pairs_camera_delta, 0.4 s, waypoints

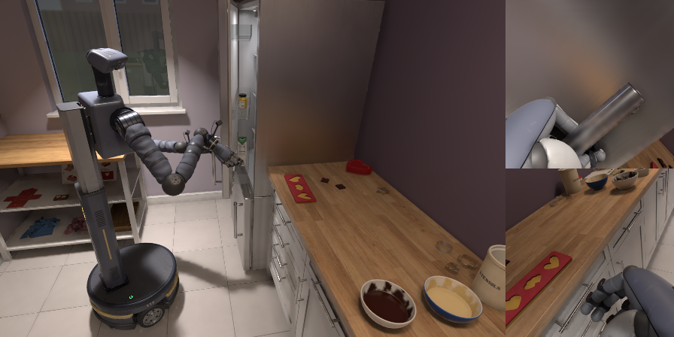R -70 -44 1448, 64 40 66, 46 49 -74, 64, tips 16 -12 123, 21 68 125, 4 68 125, -12 50 119, -25 51 105. L -201 -110 1710, 88 35 -33, -46 40 -80, 0, tips 15 -49 120, 22 -47 125, 5 -44 122, -11 -41 118, -27 -51 109. Base. Camera 764, 2 -89 -45

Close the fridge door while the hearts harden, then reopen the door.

R: position x=-2 y=-1 z=+0 rotation rx=+0.0 ry=+0.1 rz=-0.1 thumb thumb_x=+0 thumb_y=+0 thumb_z=+0 index index_x=+0 index_y=+0 index_z=+0 middle middle_x=+0 middle_y=+0 middle_z=+0 ring ring_x=+0 ring_y=+0 ring_z=+0 little little_x=+1 little_y=+0 little_z=+0 | L: position x=-95 y=-12 z=+18 rotation rx=+0.2 ry=-6.9 rz=-3.6 thumb thumb_x=+8 thumb_y=-38 thumb_z=-30 index index_x=-5 index_y=+27 index_z=-16 middle middle_x=+0 middle_y=+9 middle_z=-5 ring ring_x=+0 ring_y=+0 ring_z=+0 little little_x=+0 little_y=+1 little_z=+0 | base forward=+0 left=+0 turn_left=+0.0
